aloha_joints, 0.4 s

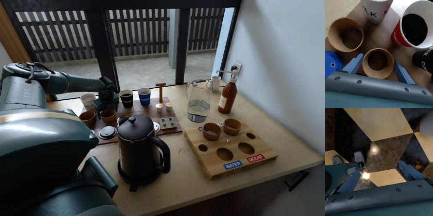R joints 3 36 -88 48 -160 13 -113, 91 -360 488, 0 -1 -100, 2 -100 1, 110. L joints 92 83 -124 67 -98 55 78, 351 717 910, 3 34 -94, 100 -6 1, 86. Torso joints 479. Base. Head 44 37. Camera 92 61 1421, 58 56 -60, 69 -72 0
[1.606, 1.455, -2.156, 1.163, -1.717, 0.954, 1.361, 0.78, 0.056, 0.635, -1.529, 0.835, -2.790, 0.231, -1.968, 1.00, 0.479, 0.000, 0.000, 0.000, 0.768, 0.639]

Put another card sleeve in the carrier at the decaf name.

[1.591, 1.446, -2.160, 1.154, -1.707, 0.937, 1.365, 0.74, 0.056, 0.635, -1.529, 0.835, -2.790, 0.231, -1.968, 1.00, 0.479, 0.000, 0.000, -0.001, 0.767, 0.639]
